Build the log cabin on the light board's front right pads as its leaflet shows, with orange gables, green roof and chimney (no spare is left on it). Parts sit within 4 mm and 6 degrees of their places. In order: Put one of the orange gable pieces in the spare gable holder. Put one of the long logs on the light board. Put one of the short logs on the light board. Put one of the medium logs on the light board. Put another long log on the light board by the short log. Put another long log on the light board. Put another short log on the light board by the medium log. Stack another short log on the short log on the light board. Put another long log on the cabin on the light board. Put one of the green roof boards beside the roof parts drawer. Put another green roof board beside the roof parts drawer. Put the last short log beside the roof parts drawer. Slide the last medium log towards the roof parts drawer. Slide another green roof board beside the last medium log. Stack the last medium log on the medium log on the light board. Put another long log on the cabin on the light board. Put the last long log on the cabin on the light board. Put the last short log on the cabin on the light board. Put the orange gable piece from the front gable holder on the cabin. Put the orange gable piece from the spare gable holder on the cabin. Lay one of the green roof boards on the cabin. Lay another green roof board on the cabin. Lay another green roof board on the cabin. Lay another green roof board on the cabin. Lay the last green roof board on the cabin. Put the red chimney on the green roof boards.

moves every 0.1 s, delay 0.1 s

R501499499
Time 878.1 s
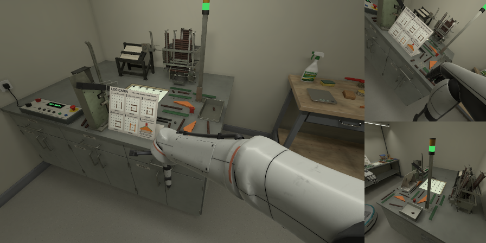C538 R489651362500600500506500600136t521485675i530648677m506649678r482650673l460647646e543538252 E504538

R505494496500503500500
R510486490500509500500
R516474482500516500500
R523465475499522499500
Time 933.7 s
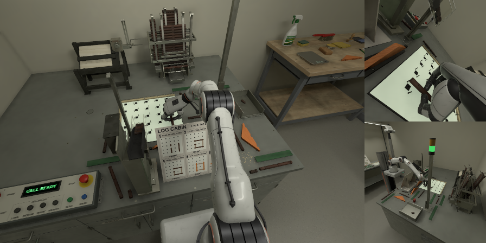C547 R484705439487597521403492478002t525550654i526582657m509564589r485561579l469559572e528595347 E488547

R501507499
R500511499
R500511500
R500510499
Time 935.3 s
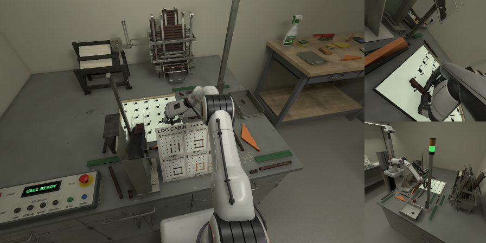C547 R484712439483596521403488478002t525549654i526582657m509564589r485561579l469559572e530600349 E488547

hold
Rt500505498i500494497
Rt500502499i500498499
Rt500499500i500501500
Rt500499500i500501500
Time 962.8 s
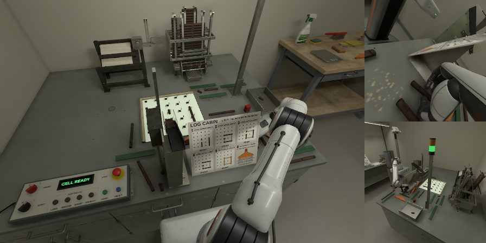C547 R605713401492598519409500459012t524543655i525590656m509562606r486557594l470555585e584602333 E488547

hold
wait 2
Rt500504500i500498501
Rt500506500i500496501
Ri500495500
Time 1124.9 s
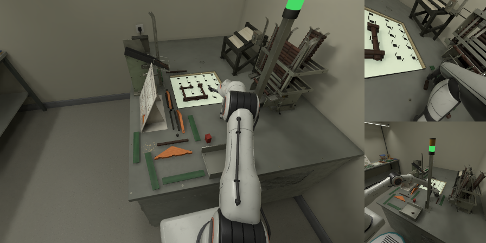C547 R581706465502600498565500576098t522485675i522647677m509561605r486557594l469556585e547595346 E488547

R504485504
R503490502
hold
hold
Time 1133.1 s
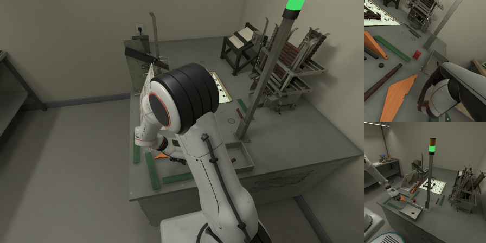C547 R496700362499600502598500519018t522539676i521593678m509564589r486561580l469560572e501551304 E488547

hold
hold
R501499499t500511497
hold
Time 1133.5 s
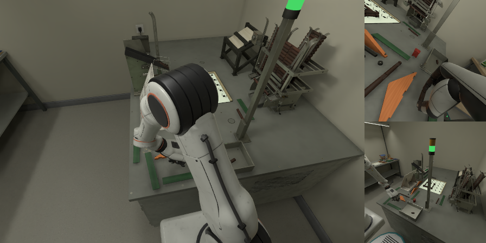C547 R496700362499600501598501519018t522539676i521593678m509564589r486561580l469560572e501551304 E488547

R500502499
R499507500
R499511500500499500500
R500513499
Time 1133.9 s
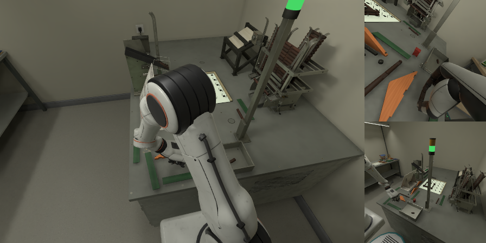C547 R495702362499600501598501519018t521539676i521593678m509564589r486561580l469560572e500551305 E488547

R501511499
R501509499
R501505500500500500500
R501502500
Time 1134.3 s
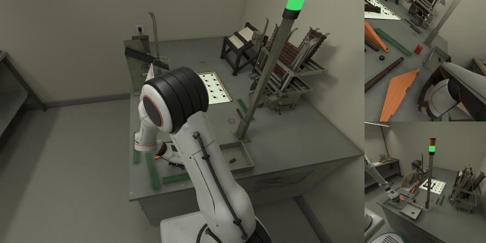C547 R495707362499600501598501520018t521539676i521593678m509564589r486561580l469560572e498555308 E488547

hold
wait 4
R502500500
hold
hold
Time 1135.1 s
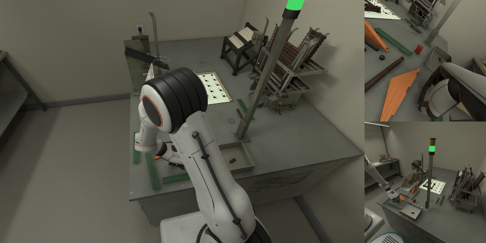C547 R495707362499600500598501520018t521539676i521593678m509564589r486561580l469560572e498555308 E488547

R501499499
hold
Rt500506499i501494499
Rt500501500i500499500
Rt500499500i500501500
Rt500498500i500501500
Rt500498500i500502500
Rt500498500i500503500
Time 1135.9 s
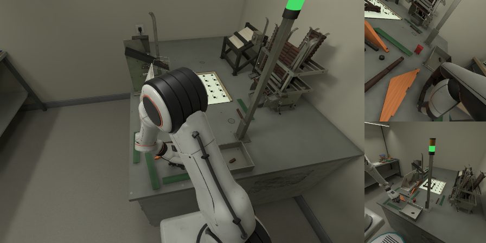C547 R495707362499600500598501520021t521536676i521595678m509564589r486561580l469560572e498555308 E488547

Rt500493500i500508500m500499505r500499502l500499502
Rt500491500i500510500m500498510r500500505l501497508
Rm500498512r500498506l500498505
Rm500499510r500495506l501496505
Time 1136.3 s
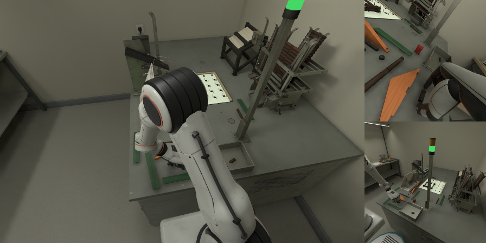C547 R495707362499600500598501520032t521529676i521604678m509562596r486561583l469557577e498555308 E488547

Rm500500507r500497507l501499506
Rr500499507l501499506
Rt501500500
Rr500500503
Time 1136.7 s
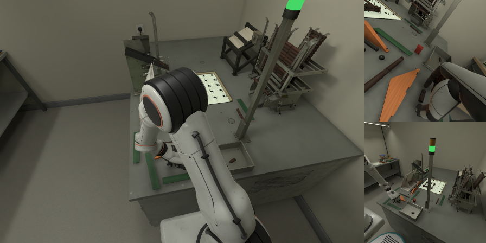C547 R495708362499600500598501520035t521527676i521606678m509561605r486557592l470555583e498555308 E488547

hold
hold
R501495499
R501487499
R502480502
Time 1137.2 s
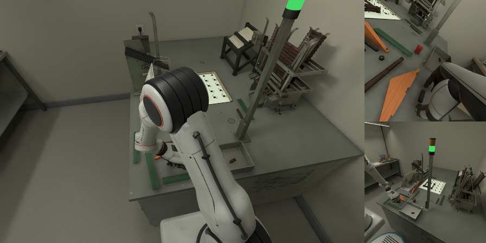C547 R496706362499600500598501520035t521527676i521606678m509561605r486557594l470555584e498554308 E488547

R504478507
R510481517500500499500
R519485531499501498500
R528488542498501497500
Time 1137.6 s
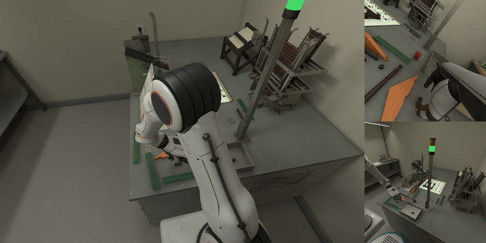C547 R499697368500600500598500520035t521527676i521606678m509561605r486557594l470555584e503551305 E488547

R535488547499501497500
R540489547499501498500
R543490546499502498500
R545492545500502498500
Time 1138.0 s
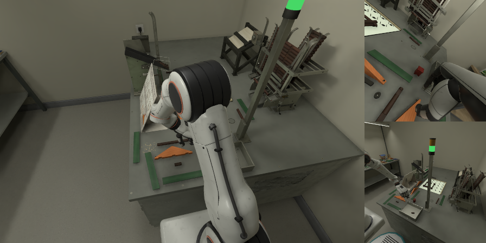C547 R514693388502600496598498518035t521527676i521606678m509561605r486557594l470555584e509553313 E488547

R547494543500502498500
R549498542
R550501542500501499500
R550503541500502499500
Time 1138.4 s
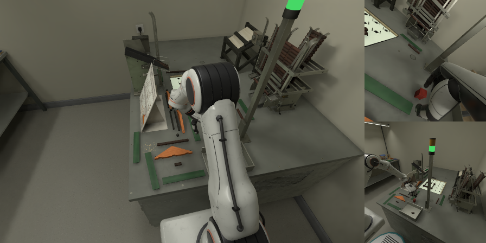C547 R535691407504600494599497516035t521527676i521606678m509561605r486557594l470555584e517559323 E488547

R550505541
R550506540501501500500
R550506540
R550506539502500500500
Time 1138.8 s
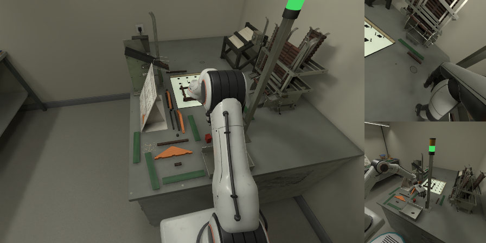C547 R557693425503600492599498514035t521527676i521606678m509561605r486557594l470555584e527569334 E488547

R551507538
R552507537503500500500
R552507535504500501500
R552507533505500501500
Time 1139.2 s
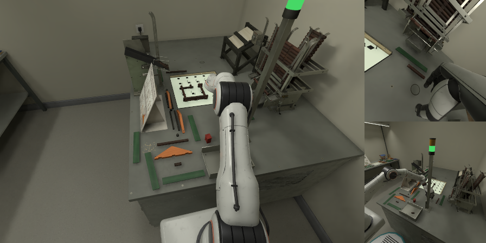C547 R582696443501600493599500514035t521527676i521606678m509561605r486557594l470555584e540588344 E488547

R550508530506500501500
R543509525505499501500
R531507518505499500500
R519504512
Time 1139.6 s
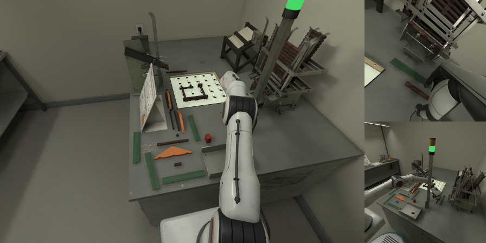C548 R599700453499600498599501514035t521527676i521606678m509561605r486557594l470555584e548601348 E488547

hold
R501500501
hold
R499500499501500500500
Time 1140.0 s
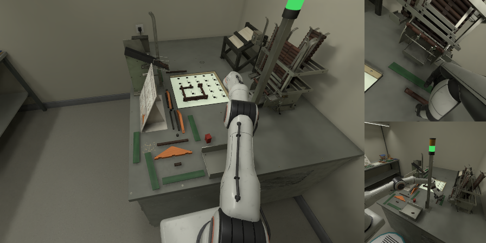C547 R603700456500600500599500514035t521527676i521606678m509561605r486557594l470555584e550606349 E488547

hold
R499499499
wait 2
R498498500
hold
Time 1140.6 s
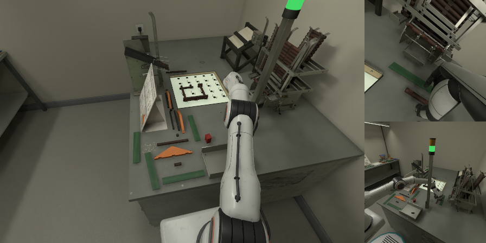C547 R602701456499600501599500514035t521527676i521606678m509561605r486557594l470555584e550606349 E488547

R498498499
hold
hold
Rt500501500i500498500
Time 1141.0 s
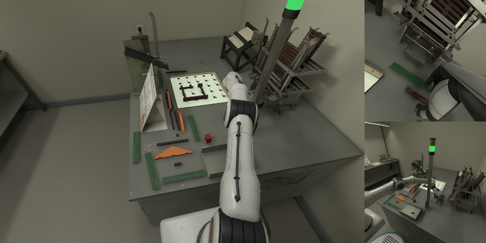C547 R602700456499600501599500514035t521527676i521606678m509561605r486557594l470555584e550606349 E488547

Rt500507500i500492500
Rt500512500i500487500
Rt500511500i500487500
Rt500510500i500494499
Rt500502500i500495499
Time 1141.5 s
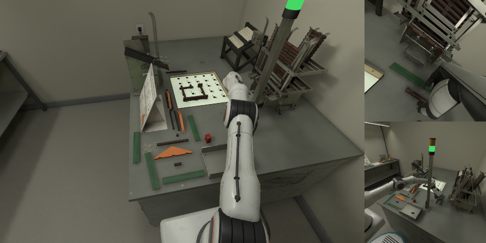C547 R602700456499600501599500514020t522537676i522595678m509561605r486557594l470555584e550606349 E488547

Rt500502500i500498500
Rt500499500i499500500
Rt500504499i500496499m500500499r500500499l500500499
Rt500502500i500499500m499500501r499500500l500500501
Rt500503500i501497500m499500500l501500500
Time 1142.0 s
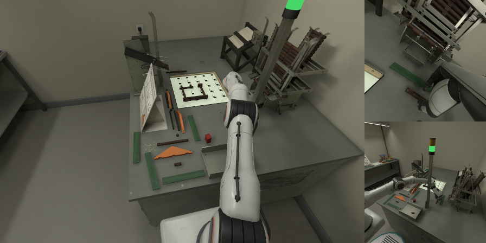C547 R602700456499600501599500514014t522541676i521591678m509561605r486557593l470555584e550606349 E488547

Rt500506499i501494499m500501497r500501497l501501497
Rt500499500i499500500m500501501r500500501l501500500
R500504499t500499501r500500501l500500501
R501511499i499504501
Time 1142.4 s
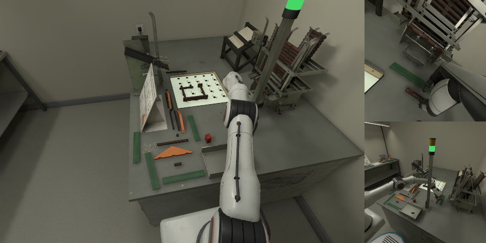C547 R602700456499600501599500514008t522545676i522587677m509562604r486557592l470556583e550606349 E488547

R502514498
R501513498
R500508499
R499506499
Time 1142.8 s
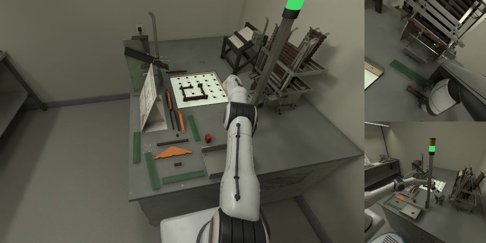C547 R602706456499600501599501514012t522543677i522590678m509562606r486557594l470556585e550609349 E488547

hold
hold
Rt500504500i500499500
Rt499507499i500495500
hold
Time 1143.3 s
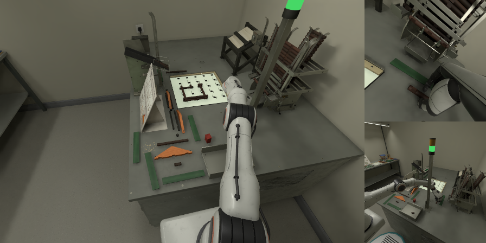C547 R602707456500600501599500514011t522544677i522590678m509562606r486557594l470556585e550611350 E488547

Rt500506500i501495500
Ri501495500
Rt501500500i501494500
R498501499t500501499i500497499m500500499
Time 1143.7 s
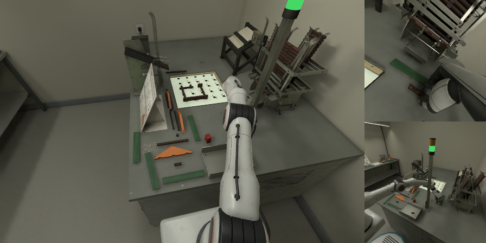C547 R602707456500600501599500514002t521550677i522585679m509562606r486557594l470556585e550611350 E488547

R491501496t501506498i501494498m500500497r500500498l501500498
R481501493500499500500t501511497i501492497m500499495r500500496l501500496
R474500491m500500495r500500496
R472500490t501511497i501491497m500500495r500500496l501501496
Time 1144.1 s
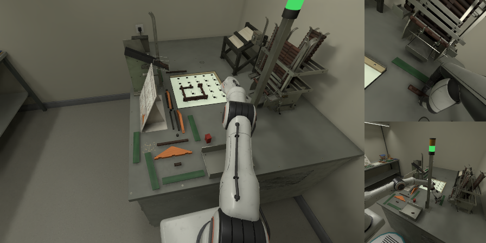C547 R599707455500600501599500515001t521551676i523584678m509562603r486557592l470556583e549607349 E488547

R472500490t501510497m500500496r500500496l501501496
R473500490499499501500m500500496r500501496
R473500491m500500496r500501496l500501497
R473500491m500500496r500501496l500501497
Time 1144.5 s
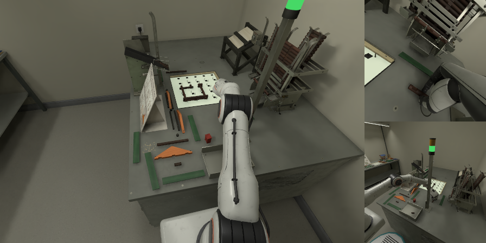C547 R587708452500600501599500516000t521551676i522584678m509562598r486557587l470557578e543598348 E488547

R472500491m500500496r500501496l500501497
R472500491500499500500m500500496r500501496l500501497
R472499491m500500496l500501497
R473499490m500501496r499502498l500501498
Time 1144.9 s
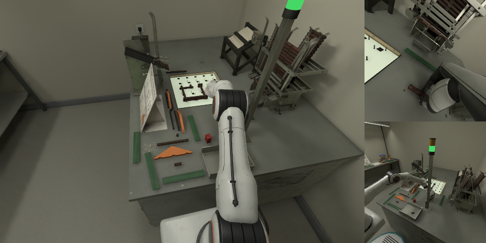C547 R575708448500600501599500517000t521552676i522584678m509563593r486558582l469558574e538593347 E488547

R473499491499499501500
R473499491
R473499491i502490497r500502499
R473499491
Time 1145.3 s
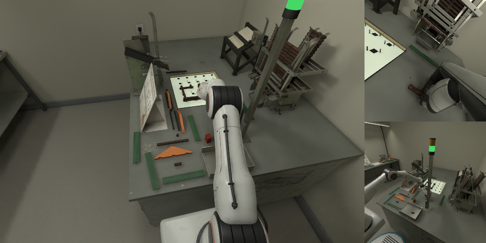C547 R563708445500600501598500518001t521551676i522584678m509564589r486560580l469559572e532589345 E488547

R473499491500499500500
R473499491
R473499492
R474499492499499501500
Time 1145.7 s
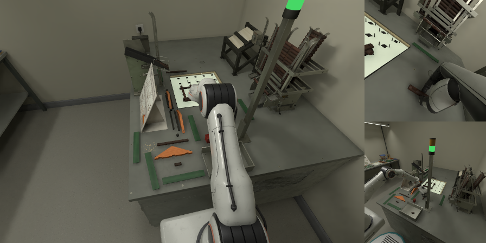C547 R551708441500600502598500519001t521551676i523584678m509564589r486561580l469559572e526585344 E488547

R476499492
R478499492
R486499495
hold
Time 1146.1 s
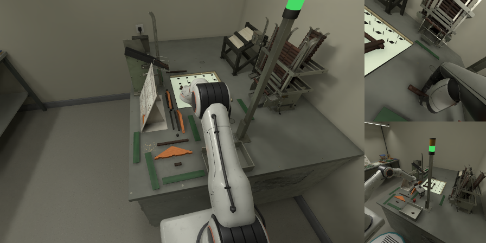C547 R540708438500600501598500519001t521551676i523584678m509564589r486561580l469559572e521584342 E488547

hold
R501499499
hold
R501499499
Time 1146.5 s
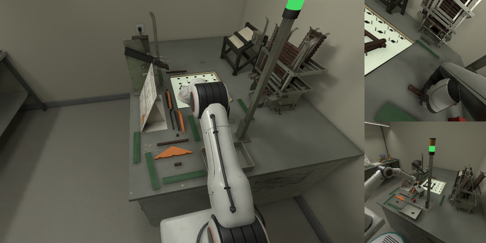C547 R539708438499600501598501519001t521551676i523584678m509564589r486561580l469559572e521584342 E488547

hold
hold
R501499499
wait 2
Rt500506498i500494498
Rt500501500i500499500
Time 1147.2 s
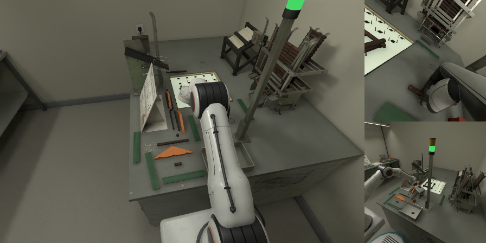C547 R539708438499600501598501519001t521551676i523584678m509564589r486561580l469559572e521584342 E488547

Rt500499500i500501500
Rt500499500i500502500
Rt500498500i500502500
Rt500498500i500503500
Rt500492500i499507500m500498504r500498503l501498503
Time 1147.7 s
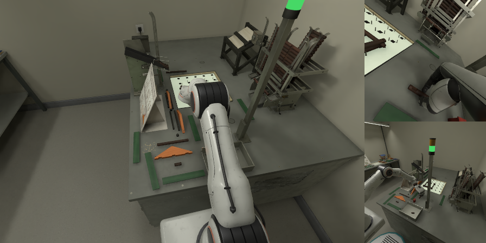C547 R539707438499600501598501519004t521549677i523586678m509564589r486561580l469559572e521584342 E488547

Rt500489500i499509500m500497506r500496505l500499505
Rm500499510r500497509l501496506
Ri499504500m500500507r500500506l501498507
Rm500500504r500500504l500500505
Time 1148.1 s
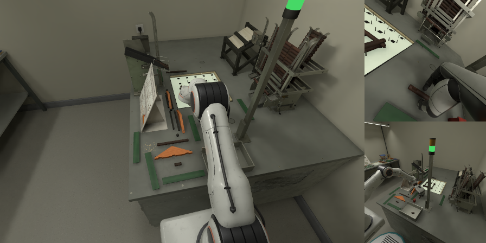C547 R539708438499600501598501519017t521539677i522594678m509561595r486558585l469557577e521584342 E488547

Ri499501500m500500503r500500503l500501504
Rm500500503r500500503l501500503
Rr500500503l501500502
Rm499500503r500500503l501499502
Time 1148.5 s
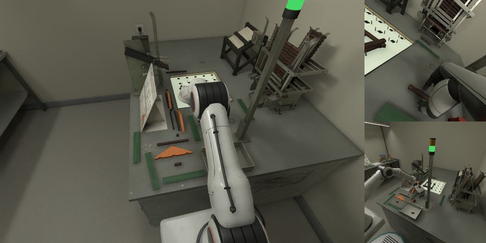C547 R539707438499600501598501519020t521538677i521596678m509561601r486558590l469556583e521584342 E488547

Rm499500503
R500497499m499500503r500499502
R500490499i500499499m500501502
R500483499i500498500
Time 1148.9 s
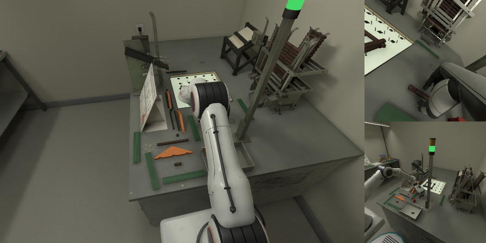C547 R539707437499600501598501519020t521538677i521597678m509561604r486557594l470555585e521583342 E488547

R501482499m500501501
R501485499
R501492499500500500500
hold
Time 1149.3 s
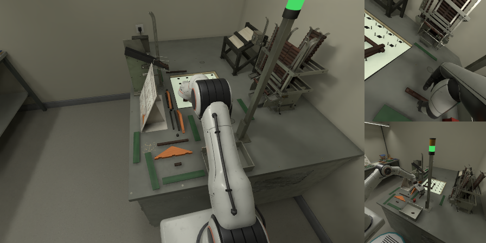C547 R539700437499600501598501520020t521538677i521596678m509562605r486557594l470555585e521579340 E488547

hold
hold
R512497506501500501500t501496500i500504500
R525495514t501490500i500509500
R541494523502501502500t501485500i500514500
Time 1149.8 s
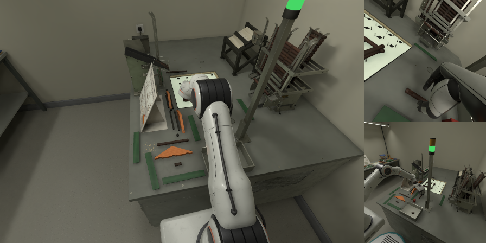C547 R543699440499600501598501520022t521536677i522597678m509562605r486557594l470555585e524580341 E488547

R551495529504501502500t500483500i500517500
R559497531505501501500t500482500i500518500
R561500531506501501500t500482500i500518500
R561501531507500500500t500482500i500518500
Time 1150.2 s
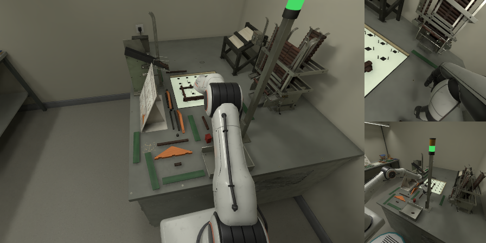C547 R562698451497600505598502518049t521518677i522615679m509562605r486557594l470555585e532586344 E488547

R561501530507500499500t500482500i500517500
R559501529508500500500t500482500i500516499
R555502526509500500500t500487500i500514498
R543503519508500499500t500490498i500510498
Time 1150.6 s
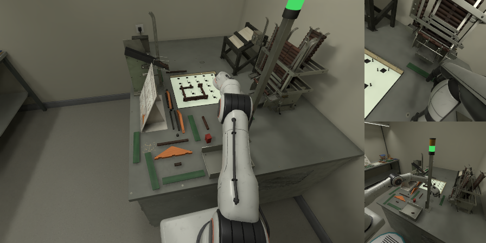C548 R591699466495599514598502519089t521491677i521641678m509562605r486557594l470555585e548604349 E488547

R529504512506500499500
R514502506
R504500502
R500498500502500499500
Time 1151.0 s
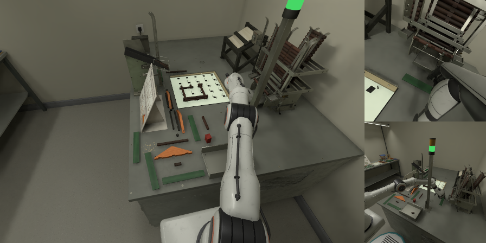C548 R602701471495598520598501519098t521485675i521647677m509562605r486557594l470555585e551611349 E488547

hold
hold
hold
R499499499
